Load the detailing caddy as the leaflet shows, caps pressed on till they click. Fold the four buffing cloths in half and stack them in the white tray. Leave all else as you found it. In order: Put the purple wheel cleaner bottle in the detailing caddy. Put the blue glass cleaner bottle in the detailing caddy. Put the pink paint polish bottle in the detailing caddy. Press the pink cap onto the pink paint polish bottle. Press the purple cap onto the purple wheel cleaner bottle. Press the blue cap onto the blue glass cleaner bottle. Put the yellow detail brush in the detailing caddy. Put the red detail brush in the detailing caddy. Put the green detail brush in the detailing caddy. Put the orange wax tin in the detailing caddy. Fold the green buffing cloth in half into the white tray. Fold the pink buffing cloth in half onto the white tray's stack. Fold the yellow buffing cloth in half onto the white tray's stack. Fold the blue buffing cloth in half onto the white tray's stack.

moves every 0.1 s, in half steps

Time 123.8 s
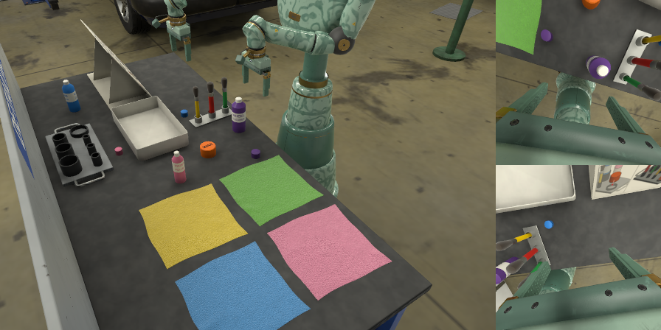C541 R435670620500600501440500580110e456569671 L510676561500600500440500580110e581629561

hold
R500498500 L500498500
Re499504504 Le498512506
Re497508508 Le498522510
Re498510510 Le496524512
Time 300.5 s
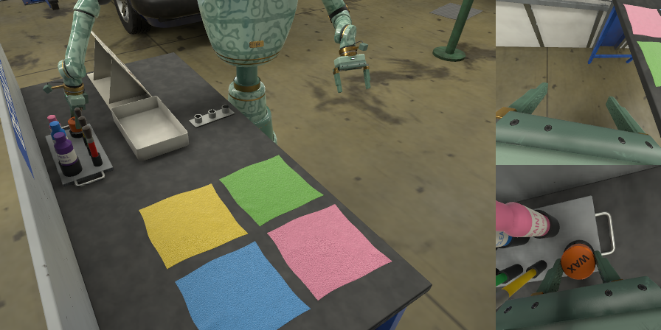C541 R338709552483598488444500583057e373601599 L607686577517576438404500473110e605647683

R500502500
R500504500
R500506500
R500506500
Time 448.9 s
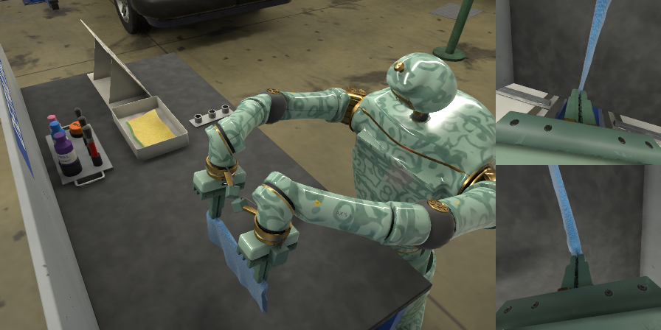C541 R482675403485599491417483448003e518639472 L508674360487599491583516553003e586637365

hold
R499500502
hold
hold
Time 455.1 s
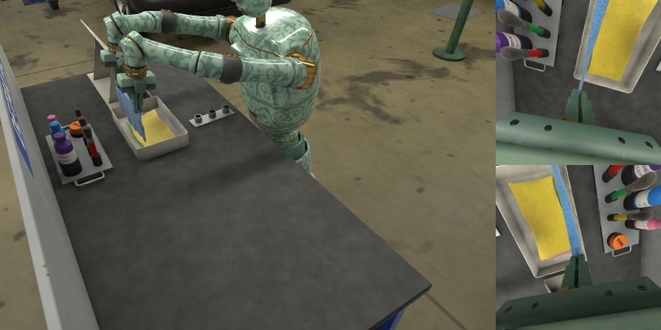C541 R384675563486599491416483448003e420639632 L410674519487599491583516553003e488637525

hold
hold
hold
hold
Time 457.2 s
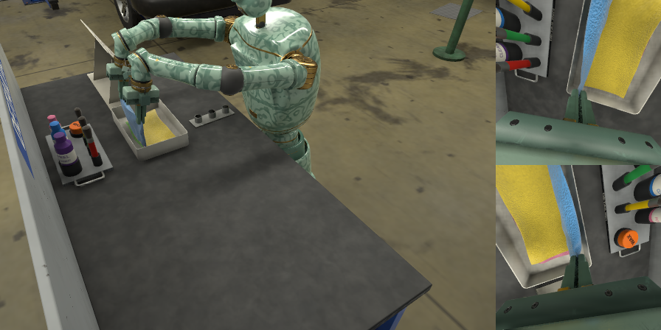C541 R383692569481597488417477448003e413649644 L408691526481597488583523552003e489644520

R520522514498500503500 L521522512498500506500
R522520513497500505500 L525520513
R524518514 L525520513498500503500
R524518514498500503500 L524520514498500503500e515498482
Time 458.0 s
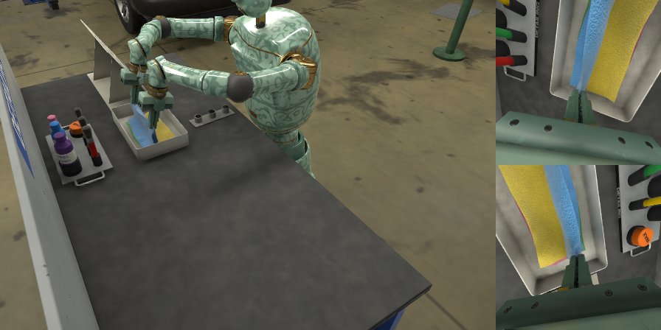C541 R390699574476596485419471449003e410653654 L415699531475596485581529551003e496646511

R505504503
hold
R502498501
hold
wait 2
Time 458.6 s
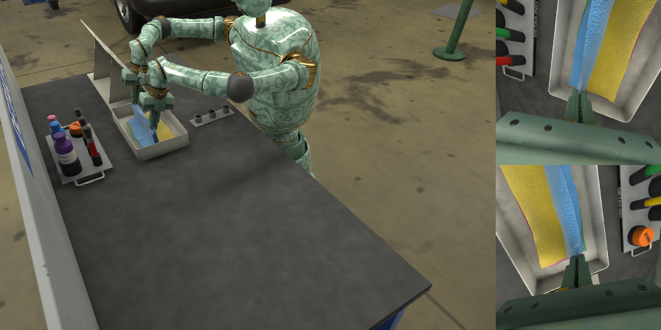C541 R391700574475596484419471449003e409654655 L416699531475596485581529551003e496646511

R506504502498500503500 L506504502498500503500
R513510506497500505500 L513510506497500505500
R519518511497500508500 L520516509495500507500
R522522513496500509500 L524520512494500508500
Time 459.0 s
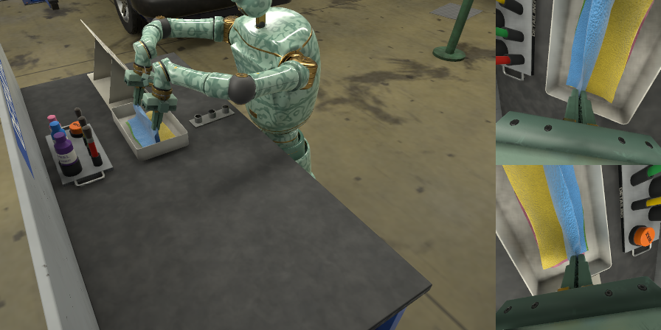C541 R393702575472594482420467450003e409655657 L418701532472594482580533550003e498646509

R522522513494500508500 L524522512496500509500
R521522515494500508500 L524524514495500511500
R524522514495500511500 L524524514493500510500
R524522514495500511500 L524522514493500510500
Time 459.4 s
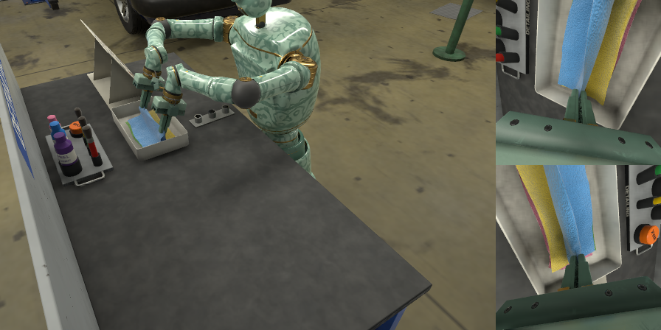C541 R398708578465591478423459451003e408658662 L423707535465591478577541548003e501648505

R524522514493500510500 L525520513493500510500
R522520513494500508500 L524520512494500508500
R520518514496500509500 L521518512494500508500
R516516511496500509500 L518516510495500507500
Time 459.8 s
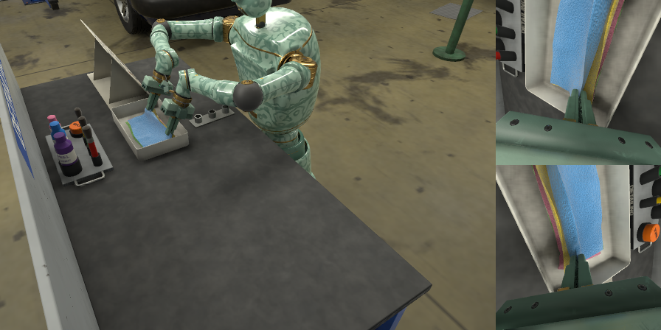C541 R403712581459588474426452453003e408661666 L428711538459587474574549546003e503650504

R513512509 L514512508497500505500
R510508507498500503500 L510508507497500505500
hold
hold
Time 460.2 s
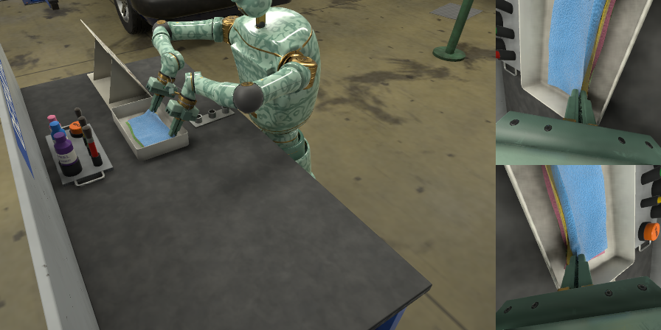C541 R405714582456586473428448454003e408663667 L430713540456585472573552545003e503651503

hold
hold
R502498501500500500513 L502498501500500500513
hold
hold
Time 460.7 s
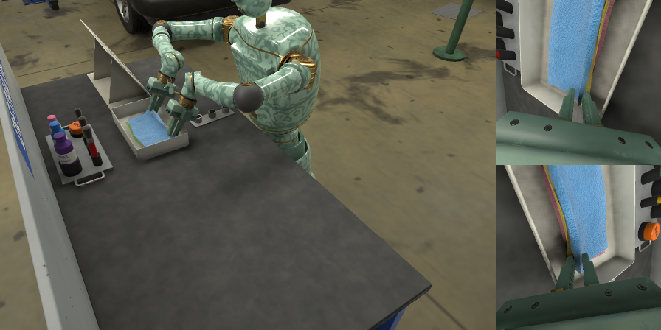C541 R405714582456586473427448454016e408662667 L430713540456585472573552545016e503651503

hold
R502496501 L503496500
R510480507502500497500 L511480505503500495500
R518462513505500493500 L519460511506500492500
R522452513505500493500 L520450514505500493500
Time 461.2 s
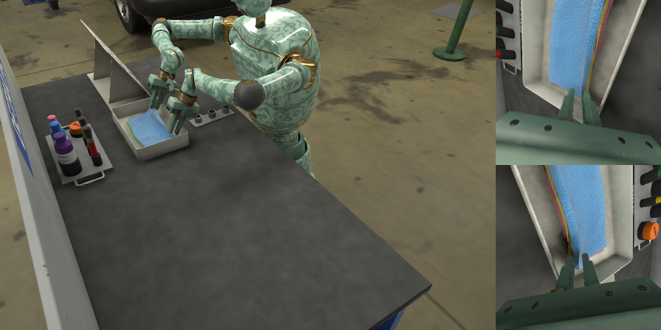C541 R406710584458587474426451454016e408659667 L432709541459587474574549546016e504647503

R519450511503500495500 L516450511503500495500
R515450510502500497500 L516450509
R511452508502500497500 L513452506502498497500
R508468503 L507470505
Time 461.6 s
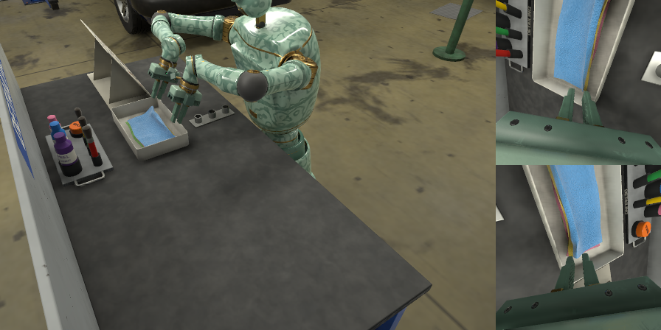C541 R410699586461589476425454453016e409651668 L435698543461589476575546548016e506640504

L503490502
R500500500
hold
R502498501500500500494 L500498500498500499494
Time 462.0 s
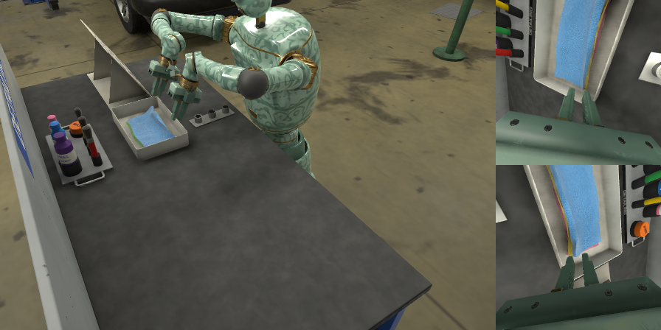C541 R410698586461589476425455452016e409650668 L435697543462589476575545548016e506639504

R495500497501500498500 L493500500
R484502491502500497500 L485504497502500497500
R476506486502500494500 L476508496505502493500
R473508483503502492500 L472510495505502493500
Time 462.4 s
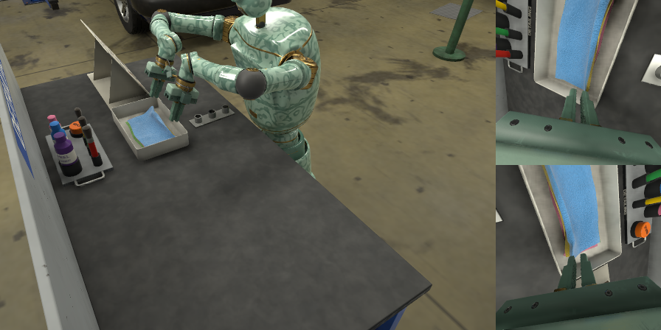C541 R407699584464590477423457452010e409651667 L432698542464591477577542548010e504640505

R471510482505500493500 L472514495505500493500
R473514483505500493500 L473516496506500492500
R477518484504500491500 L475520497506500492500
R479522488505500489500 L478522499504500491500
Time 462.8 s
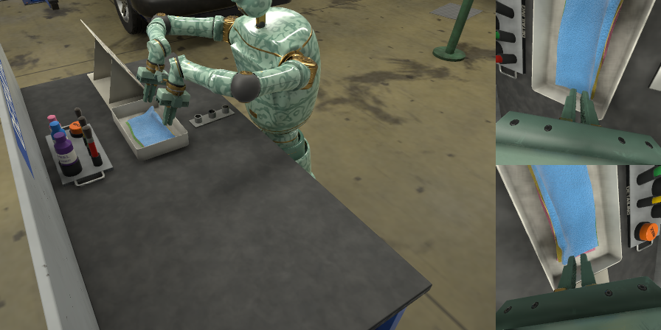C541 R401702580470593481421464451010e409654663 L426702541470593481579536550010e500644507

R486528492507500490500 L484526501505500489500
R495532497507500490500 L492528501507500490500
R503534500505500489500 L499532504506500492500
R506536502504500491500 L501532506505500493500
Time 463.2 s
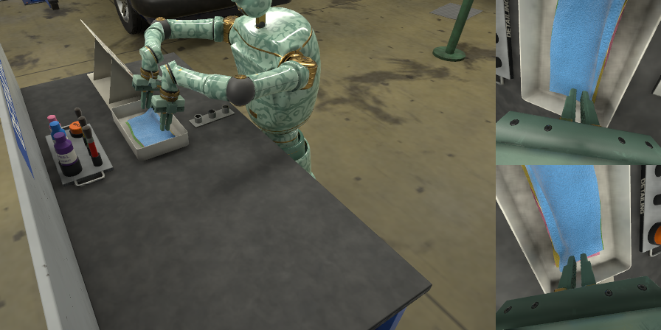C541 R399708579476596485418472449010e409658659 L424708541477596485582528551010e496648510

R511534508505500493500 L504532508505500493500
R516530511503500495500 L509530509505500493500
R520522514502500497500 L515522510
R520514514501500498500 L518512510501500498500
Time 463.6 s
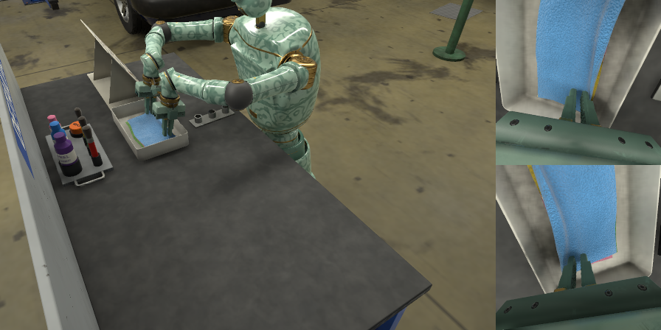C541 R402716581481598488417478449010e409661660 L425715543482598488583522552010e495652510

R518508513501500498500 L516506509
R513504509 L513504506
hold
hold
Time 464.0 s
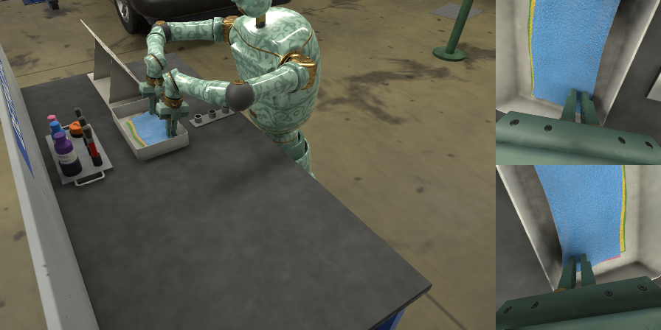C541 R405717583482598489417479448010e408661661 L428716544482598488583522552009e496652509

R502498501500500500497
L502500501
hold
R500500500500500500506
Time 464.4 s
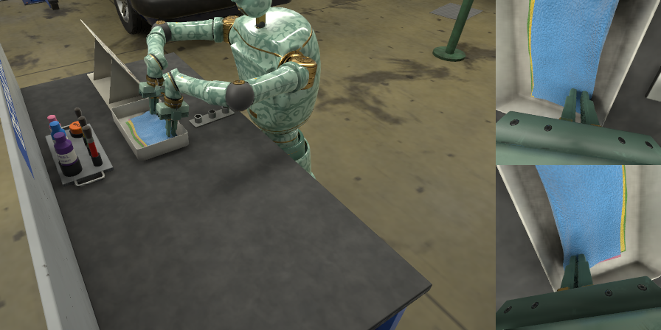C541 R405717583482598489417479448003e408661661 L428717544482598488583521552009e496652509

hold
hold
R502498501
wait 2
R502484501 L502484501
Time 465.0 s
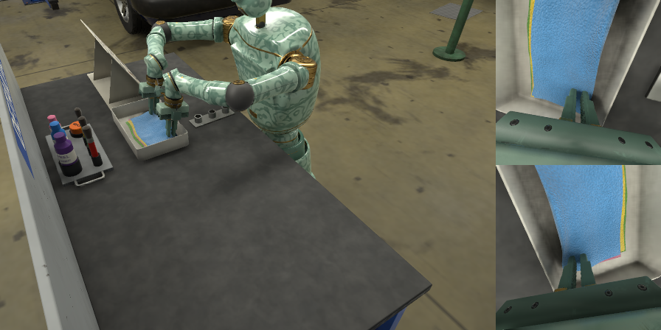C541 R405717583482598489417479448009e408661661 L428717544482598488583521552010e496652509

R502470501499500502500 L502468501
R504454501497500505500 L504452501498500503500
R506444502497500508500 L508446503497500505500
R511440505495500511500 L513442502493500510500
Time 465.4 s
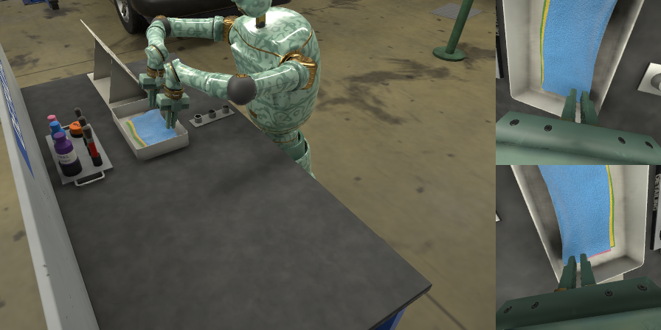C541 R406707583478597487418474449009e409656662 L429706545479597487582525551010e497647509

R516444509492500514500 L518442498491500513500
R519446511490500515500 L523444499491500516500
R520446514490500515500 L526446498491500516500
R520448514491500516500 L528448495490500515500
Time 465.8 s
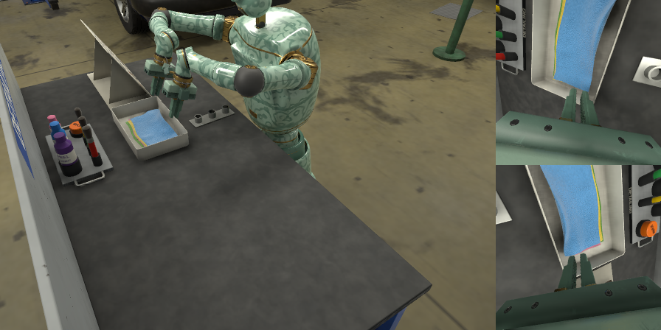C541 R409695586467592479422461451009e409649667 L434694544468593480578538549010e503638506

R520450514491500516540 L530450492489500516540
R520450514490500518540 L531450490489500516540
R517452514490500518540 L532452489489500516540
R517454514489500516540 L536454486490500518540
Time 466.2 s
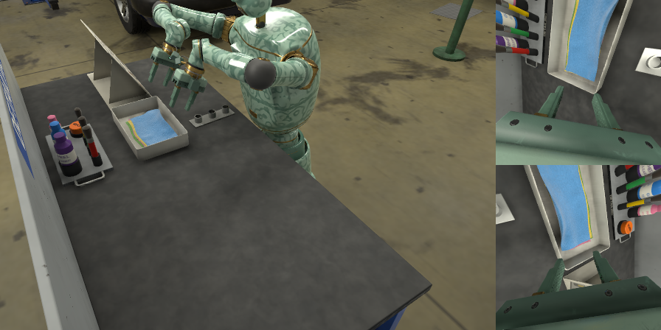C541 R413685589456585473428448455069e411642671 L441683542456585472573552545069e511631504

R520456514489500516540 L538458485490500518540
R518462513491500516527 L533464484490500515526
R515468510494500513500 L530470485492500511500
R511478508494500508500 L522478489494500508500
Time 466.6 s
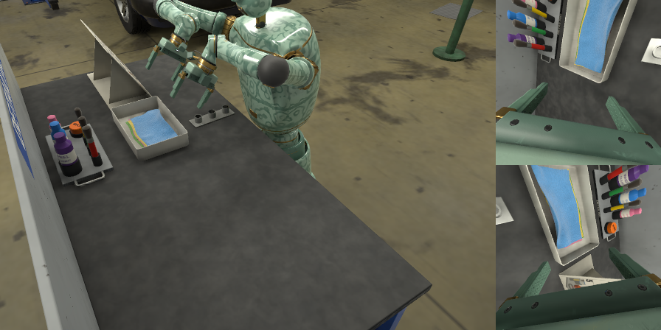C541 R417677591447578467434438459110e412637673 L448676539447578467566562541110e521627500

R508484506495500507500 L517484493497500505500
R504492505
hold
L500500500
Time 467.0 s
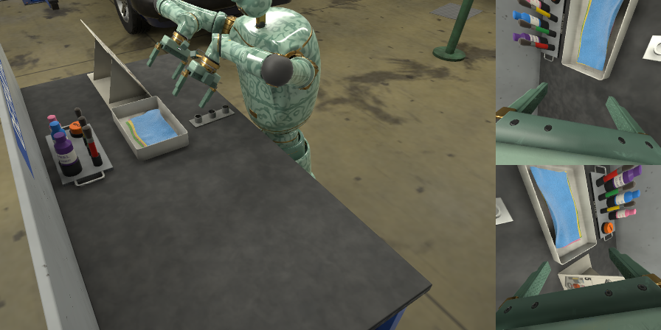C541 R417676592446577466435436460110e413636674 L449675538446577466566564541110e523626500

hold
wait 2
R503498500
hold
L502498501499500502500
